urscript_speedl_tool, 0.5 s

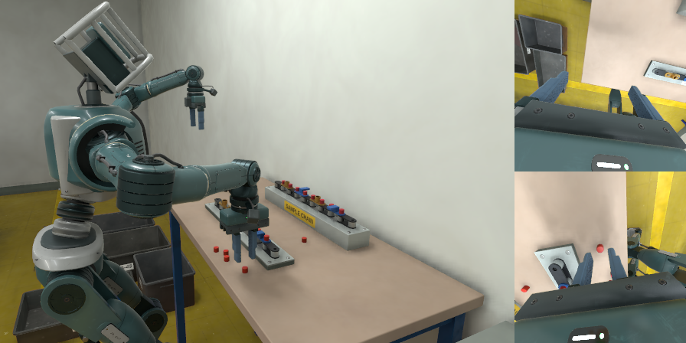R -31 420 823, 0 100 0, -88 0 -48, 28. L -251 187 1527, 0 100 0, 42 0 -91, 110. Base. Camera 1316, 0 25 97, 100 0 0

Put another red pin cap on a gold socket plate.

speedl(in_tool([0.001, -0.001, 0.058, 0.01, -0.02, 0.00]), a=5) # right
rq_move(189) # right
speedl(in_tool([0.000, 0.000, 0.000, 0.00, 0.00, 0.00]), a=5) # left
rq_move(0) # left
set_base([0.000, 0.000, 0.000])
